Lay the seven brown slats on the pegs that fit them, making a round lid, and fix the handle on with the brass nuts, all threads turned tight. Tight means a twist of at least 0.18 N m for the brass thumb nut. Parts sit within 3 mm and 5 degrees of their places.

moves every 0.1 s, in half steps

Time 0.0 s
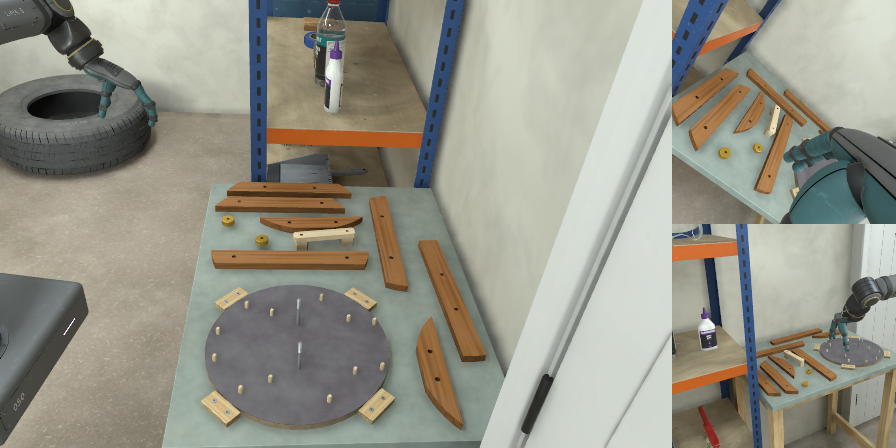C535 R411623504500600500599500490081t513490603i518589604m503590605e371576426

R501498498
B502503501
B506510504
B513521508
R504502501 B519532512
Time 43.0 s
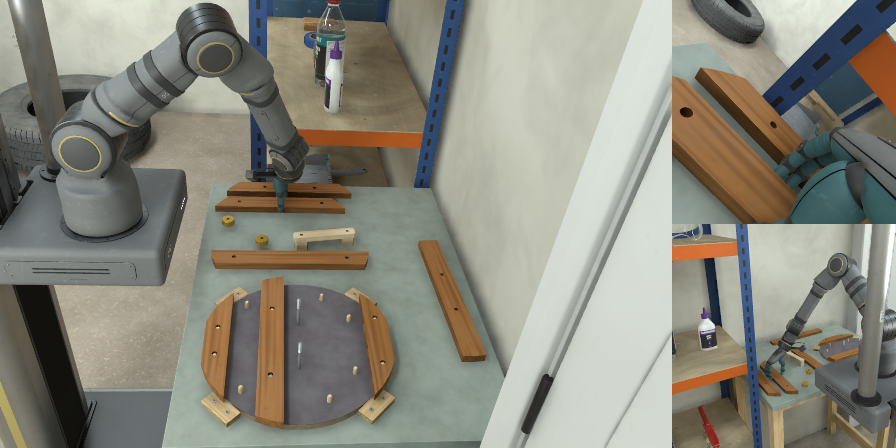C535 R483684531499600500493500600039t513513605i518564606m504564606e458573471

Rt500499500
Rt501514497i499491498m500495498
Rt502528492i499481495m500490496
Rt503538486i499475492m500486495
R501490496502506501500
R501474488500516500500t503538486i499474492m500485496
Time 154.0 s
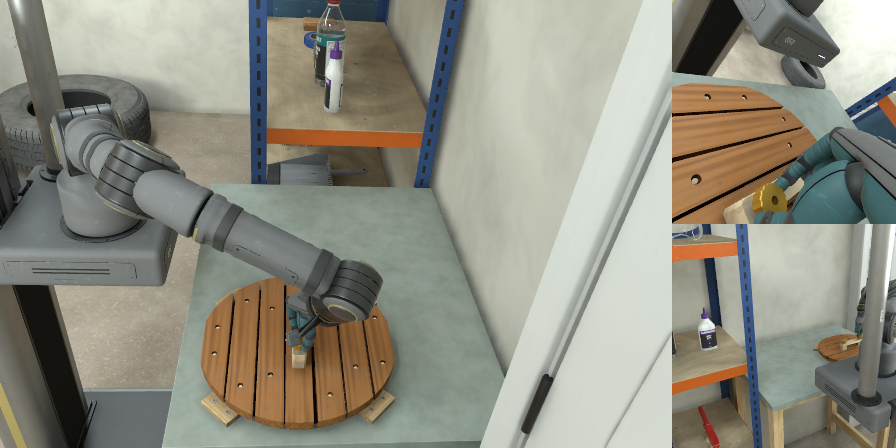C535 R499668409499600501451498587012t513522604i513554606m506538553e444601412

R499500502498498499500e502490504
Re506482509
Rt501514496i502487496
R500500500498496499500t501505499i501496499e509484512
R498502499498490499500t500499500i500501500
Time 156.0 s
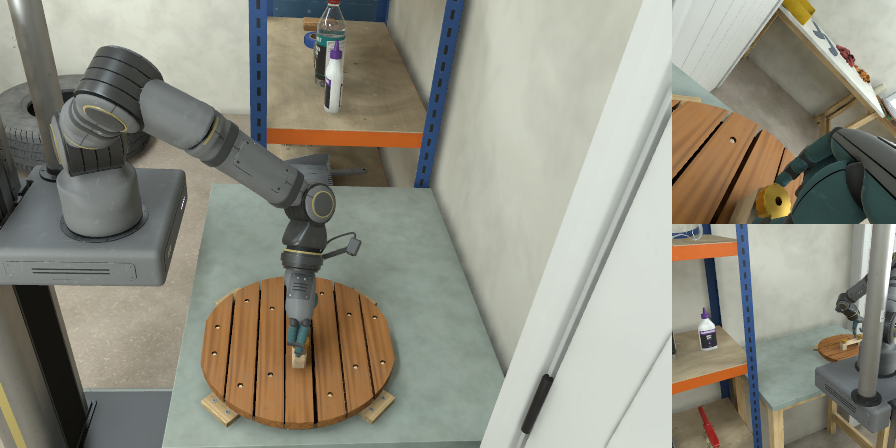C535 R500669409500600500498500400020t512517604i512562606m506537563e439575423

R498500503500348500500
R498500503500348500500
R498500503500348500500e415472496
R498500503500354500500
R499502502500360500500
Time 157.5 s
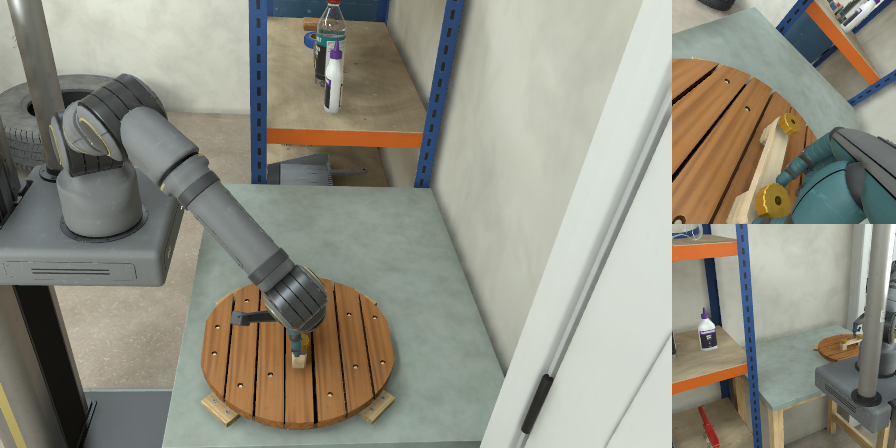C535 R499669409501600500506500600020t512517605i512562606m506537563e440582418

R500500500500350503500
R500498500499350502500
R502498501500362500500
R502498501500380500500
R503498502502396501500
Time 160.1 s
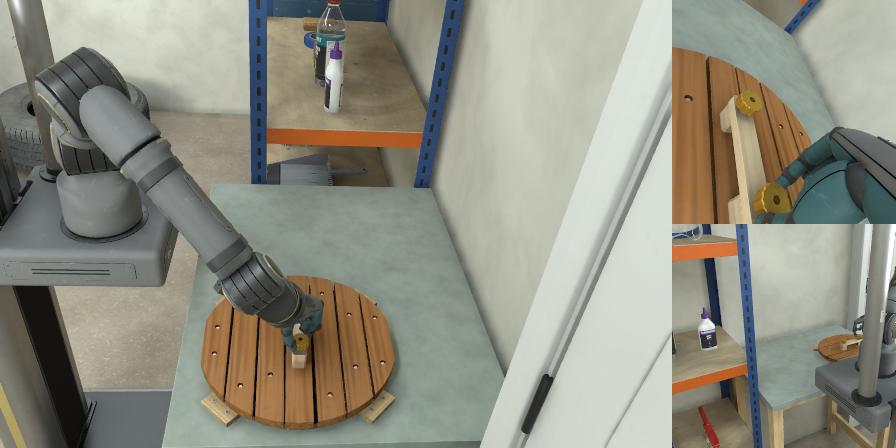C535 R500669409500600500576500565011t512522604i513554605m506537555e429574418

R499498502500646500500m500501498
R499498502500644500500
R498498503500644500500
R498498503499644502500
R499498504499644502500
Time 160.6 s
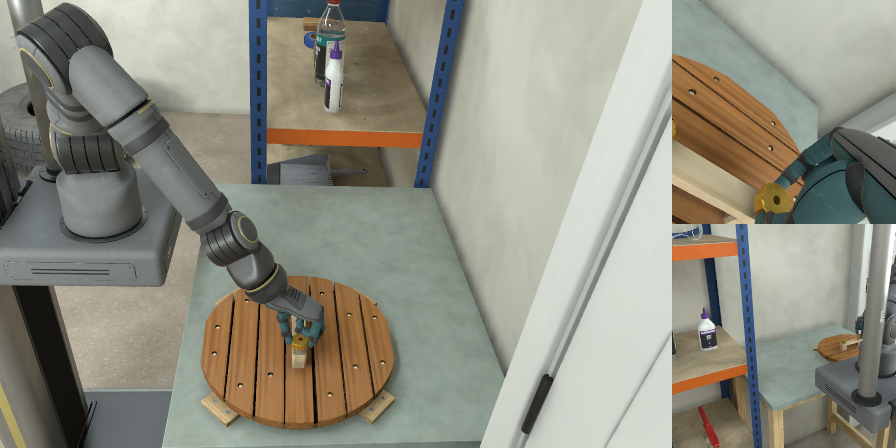C535 R500669409500600500598500482012t512522604i513554605m506538553e423564426

R500498503499644502500
R500498503499644502500e555502524
R500498503499644502500
R499500504499644502500
R499500504499644502500
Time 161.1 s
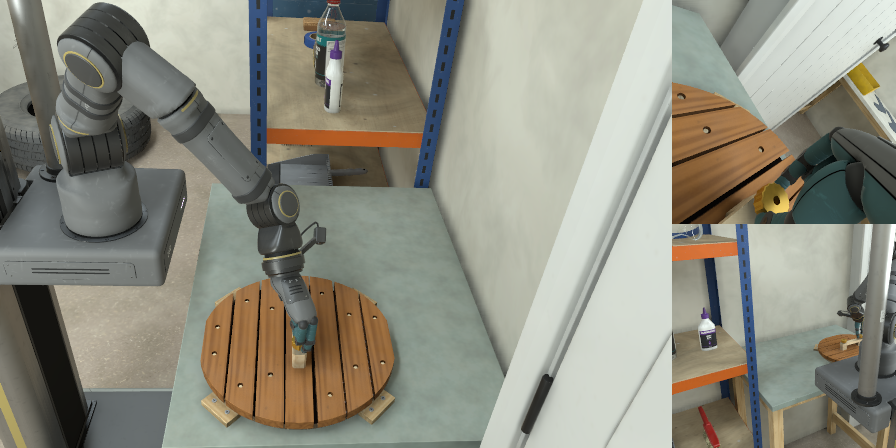C535 R500669409500600501539500408012t512522604i513554605m506538553e433565431

R499500504499644502500t506519494e578558489
R500500503499644502500
R500500503500646503500
R500498503500644503500
R500500503500644503500
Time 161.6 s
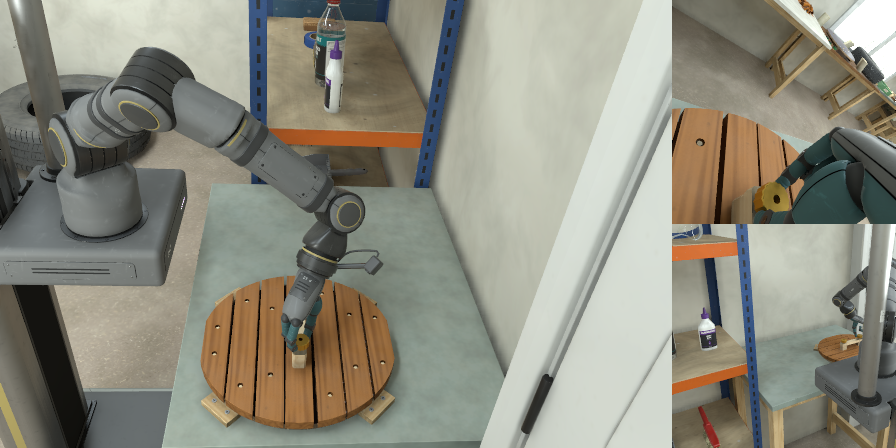C535 R499669409500600500436501423011t513522604i513555605m506538553e448577429

R502500501499644502500
R502500501499644502500
R502500501500644500500
R500498500502644501500
R500498500502644501500
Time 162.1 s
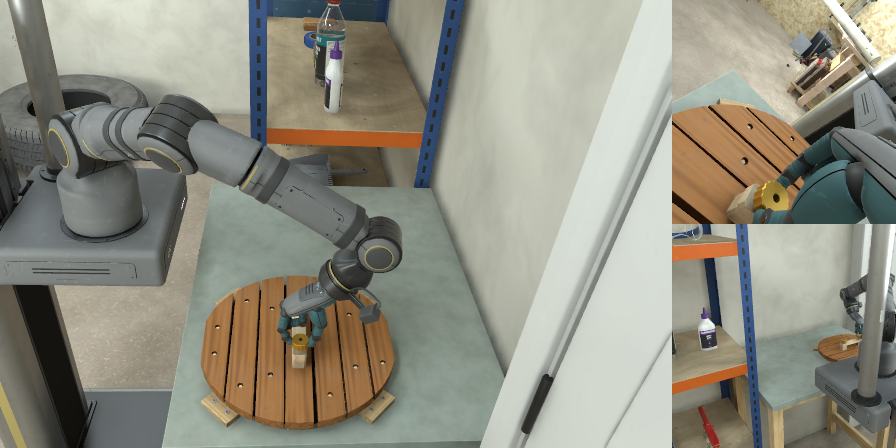C535 R499669409501600500401501512011t514523604i513555605m506538553e455591426

R500500500502644501500e474552445
R498500499500644500500e446544426
R498500499502638501500t502518494e422540418
R498498499502602501500
hold
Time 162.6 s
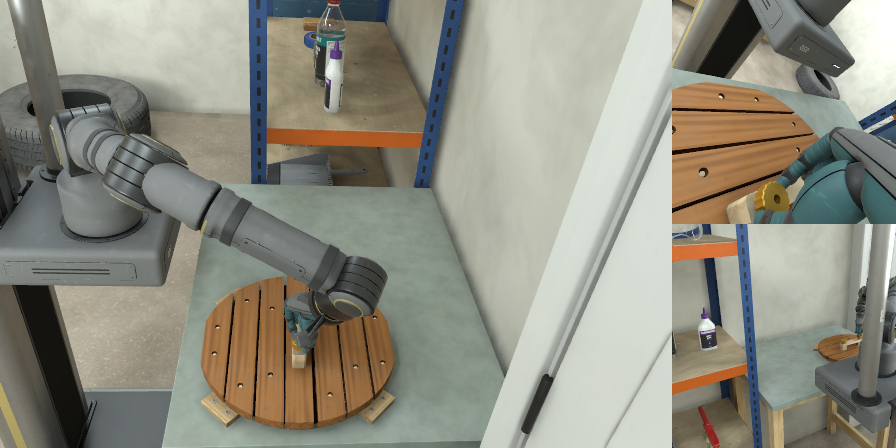C535 R499669409500600500442500582011t513522604i513555605m506538553e446599414

hold
R500498500500508500500
hold
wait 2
R497498500
hold
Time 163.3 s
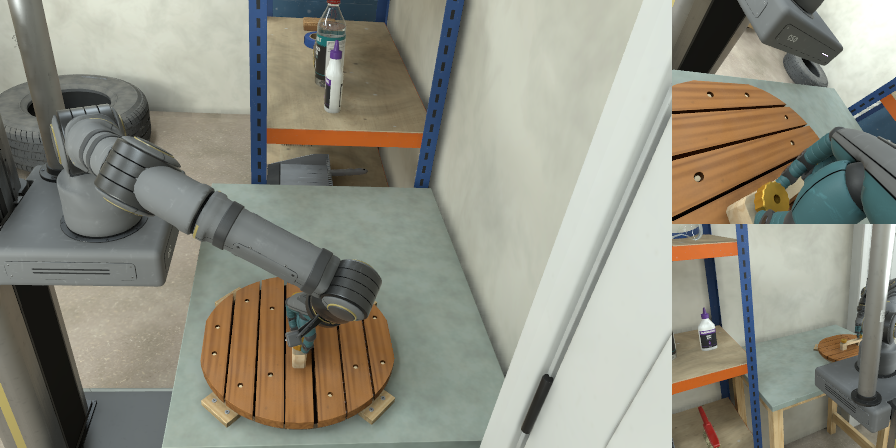C535 R499669409500600500451500587011t513523604i513555605m506538553e444600412

Re507486508
R499498502500496500500t502509498i501492498
R500498500500494500500t501500500i500500501
R498498499500482500500t500499500i500501500
R498500499500462500500t500499500i500502500
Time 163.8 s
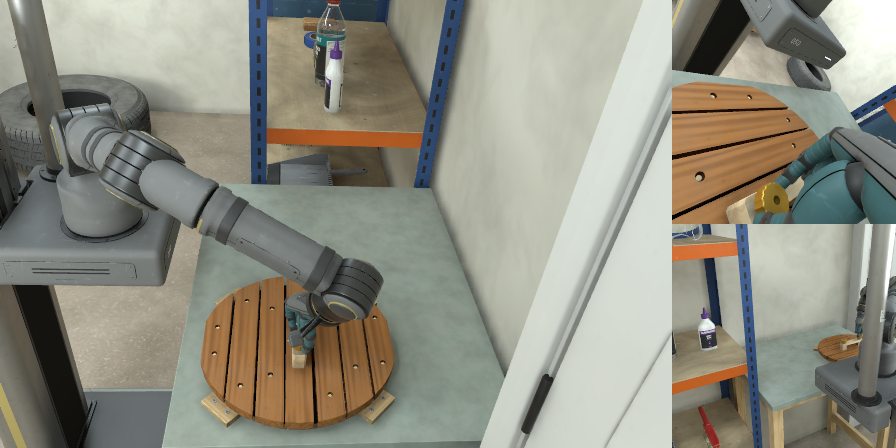C535 R499669409500600500447500585014t513520604i513557606m506538553e446598413

R500500500500430500500t500499499i500502499
R500500500500396500500t500498500i500502500
R502500501500370500500t500496500i500503500
R502500501500354500500i500502500
R502498501500348500500t500498500i500502500m500499503
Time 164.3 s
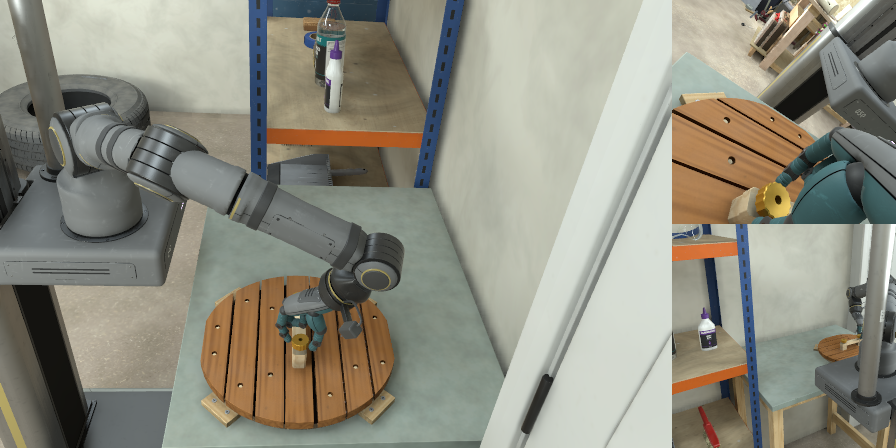C535 R499669409501600500403500524019t513517604i513560605m506538553e452598419

R502498501500348500500m500500505
R502498501500348500500i500501500
R502498501500348500500i500501500m499500505
R502498501498348499500m499499504
R502498501498348499500m500499504
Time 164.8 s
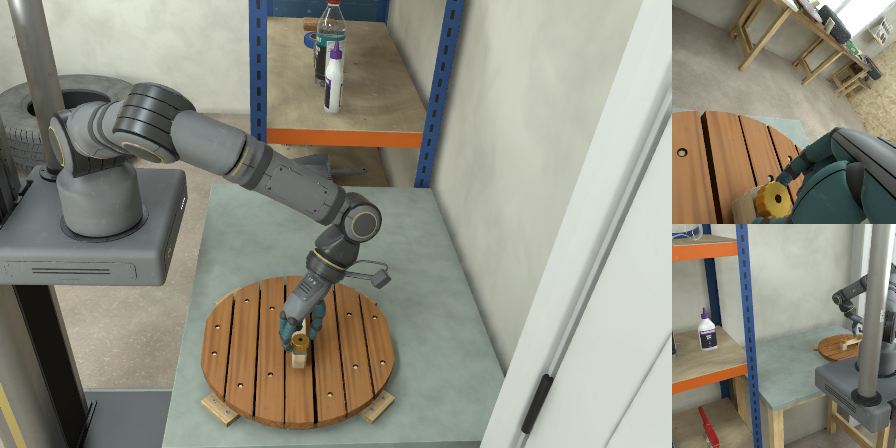C535 R500669409501600500431501428020t513517604i513561605m505537560e449586422

R502498501499348502500
R500498503499348502500
R499500502499348502500m500500501e413434499
R498500503500348500500
R498500503500348500500
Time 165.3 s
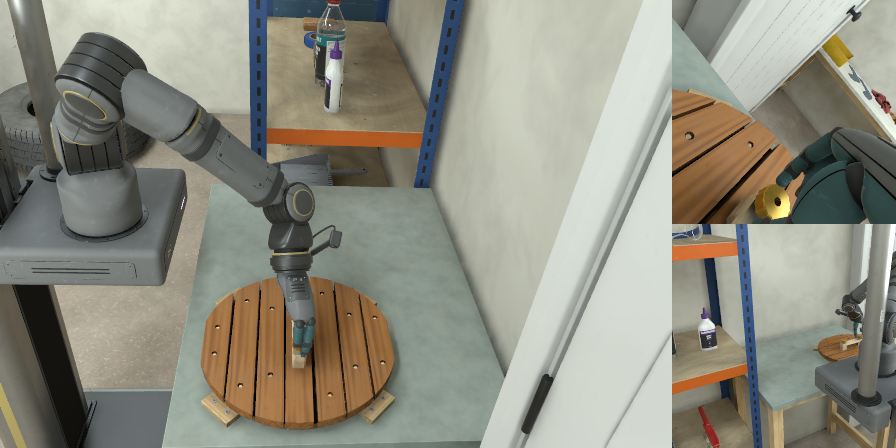C535 R500669409500600500518500402019t513517604i513562605m506536562e434571423

R499500504500348500500e410466496
R499500504500352500500
R498502503502356501500
R500500500501362498500
R501498498501362498500e533484533
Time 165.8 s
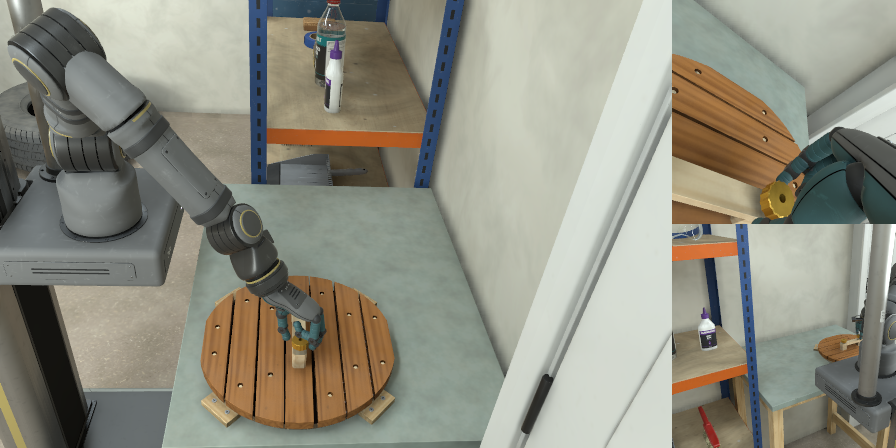C535 R499670410499600500596501473019t513517604i513562605m506536562e421565424

R504494498501360496500
R501496498501354498500
R496498499502350501500
R494502498500348503500
R493502500500348503500
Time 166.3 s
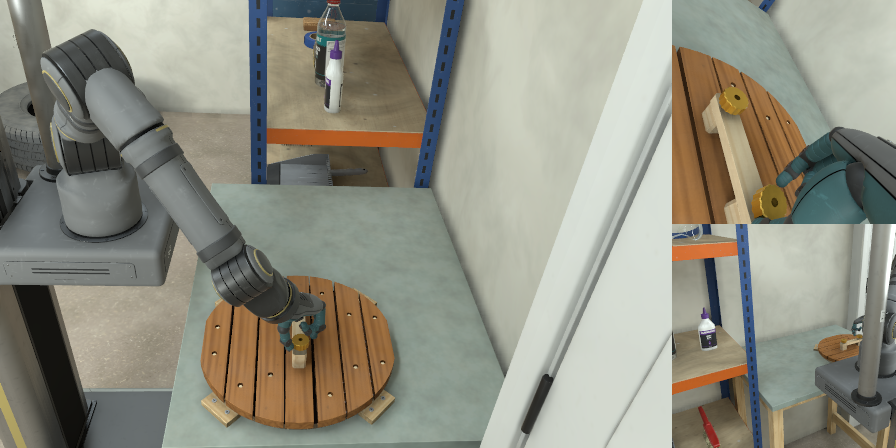C535 R500669410501600499580499559020t513517604i513562605m506536562e430570422

R496502499500348503500
R496500499500348503500
R498500499499350502500
R498500499499350502500
R500500500499350502500
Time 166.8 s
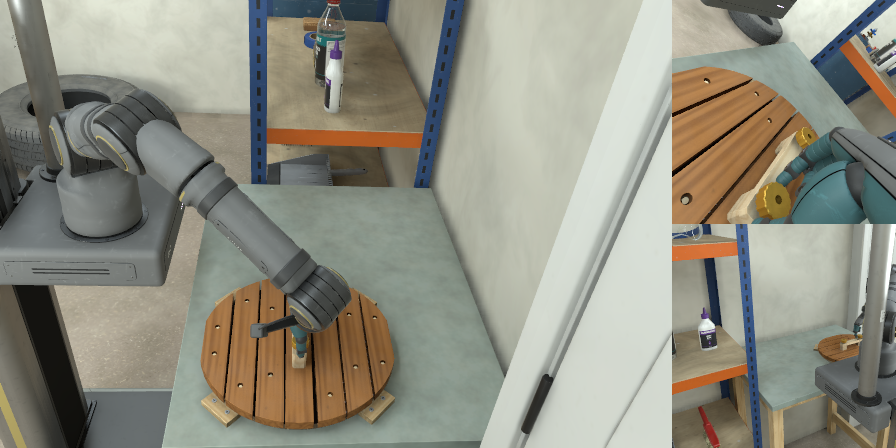C535 R499669409501600500478501598020t513517604i513562605m506536562e444587418

R502500501500352503500
R503498502500368503500
R503498502502386501500
R500498503500402500500e521504521
R500498503500428500500e505502506
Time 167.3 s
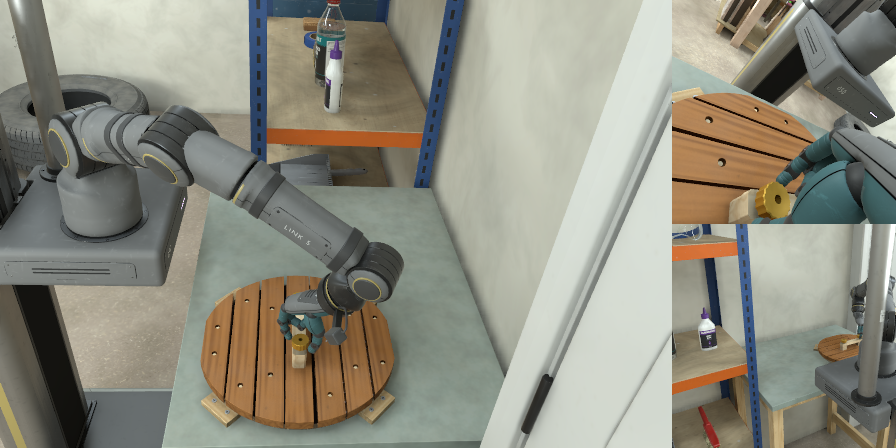C535 R499669409500600501412500548020t513517604i513562605m506536562e455594424

hold
hold
hold
hold
R501500498500504500500t500501500i500499500
R501498498500512500500t500507500i500493500
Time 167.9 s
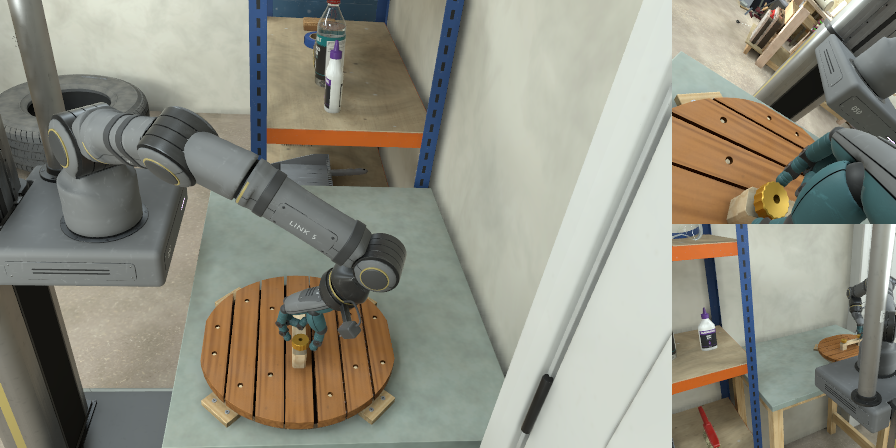C535 R499669409500600500407500537020t513517604i513561605m506536562e455595424

R501498498500528500500t500511500i501489500
R500498500500550500500t500502500i500497500
R500500500500582500500t501505499i501495499m500500499
R500500500500610500500t502511497i502489496m500500497
R500500500500630500500t502517495i502484494
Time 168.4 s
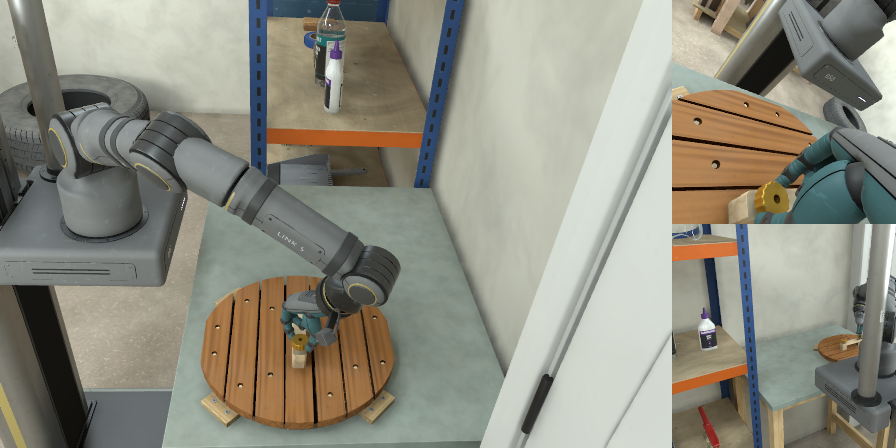C535 R499669409500600500428500569011t512522604i513556605m506536561e453595421

R500500500502640501500i502485495m500500497
R500498500502644501500t503517495i502484495m500500497
R500498500502646501500
R500498500502646501500m500500497
R500498500500646500500
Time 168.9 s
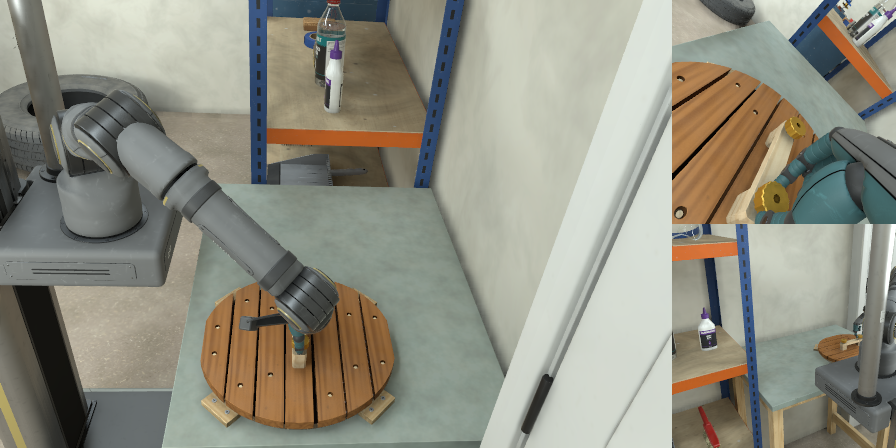C535 R500669409500600500517500599010t512523604i514555605m506536557e438585415

R500498500500644500500
R499498502500644500500m500500498
R499500502501644498500
R499500502500644500500
R500500503500644500500m500501498
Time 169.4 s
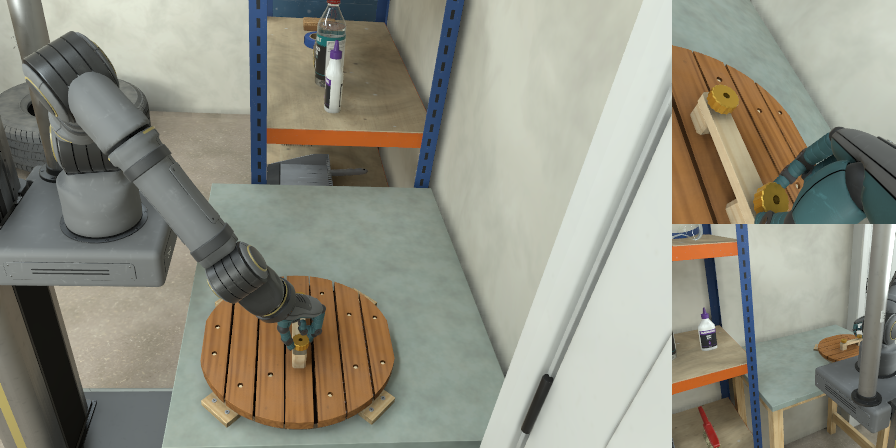C535 R500669409500600501588500548011t512522604i514554605m506537555e425569421

R502500501500642500500
R502500501500642500500
R502500501500642500500
R502500501499642502500
R502500501499642502500t504518494i501486495
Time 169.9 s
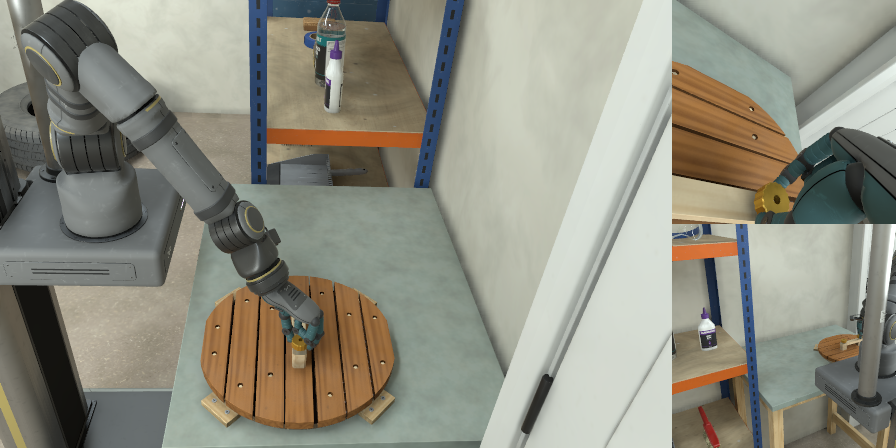C535 R500669409501600501583500445011t512522604i514554605m506537553e425563428

R502500501499644502500e569518512
R502500501499644502500
R503500502499644502500
R503500502499642502500
R503500502500642500500
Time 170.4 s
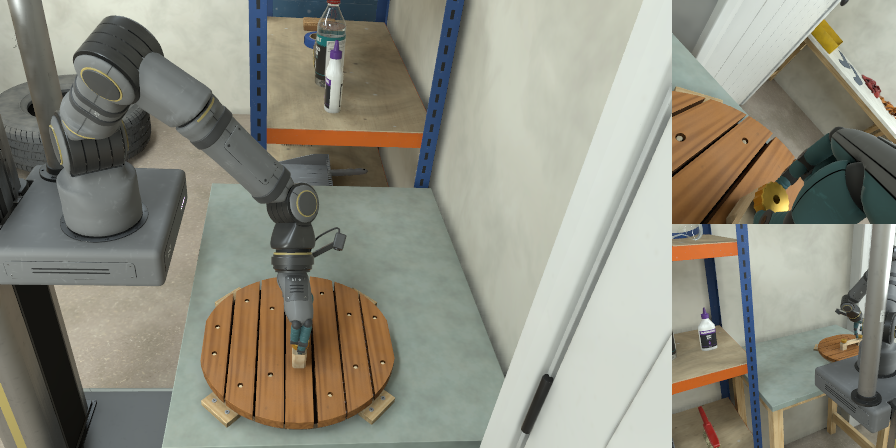C535 R499669409501600500499500400011t514522604i513554605m506537553e439569430

R503500502500642500500
R504500501502644501500e567578485
R503500500502644501500
R503500500502642501500
R503500500499642502500
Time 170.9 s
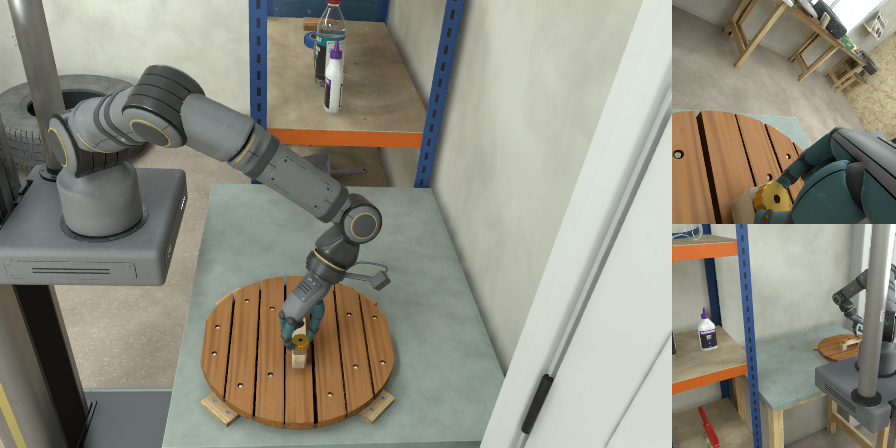C535 R499669409501600500416501446011t513523604i513555605m506537553e452583427

R503500500499642502500
R501500498500644500500
R501500498500642500500
R500500500500642500500e476546452
R500500500500642500500e448542433
